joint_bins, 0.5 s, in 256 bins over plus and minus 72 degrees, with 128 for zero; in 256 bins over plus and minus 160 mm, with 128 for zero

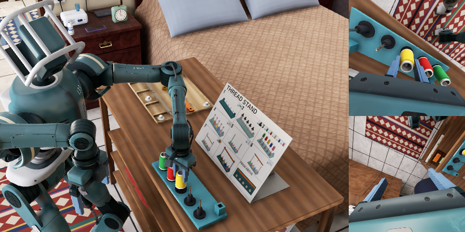R joints -21 137 34 99 -47 87 -149, 414 -290 369, 0 0 -100, 0 100 0, 110. L joints 89 32 -101 93 89 -79 134, 483 127 92, 0 0 -100, -95 31 0, 35. Torso joints 372. Base. Camera 953 -899 1220, -35 72 -60, 90 43 0

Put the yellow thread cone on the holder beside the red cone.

128 128 128 128 128 128 128 255 125 127 127 127 125 131 128 71 128 128 128 128
